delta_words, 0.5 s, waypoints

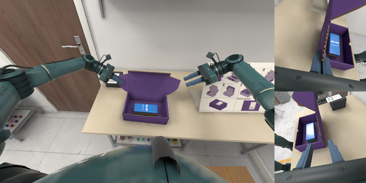R 269 382 444, -82 57 5, 9 5 100, 39. L -89 420 486, 81 58 -9, -8 -4 -100, 2. Base. Head 11 46. Camera 582, 0 72 69, 100 0 0

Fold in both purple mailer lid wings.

R left 35 down 24 away 6 tipaway 0 close 2 L right 0 tipaway 0 close 2 B500500500 E500499
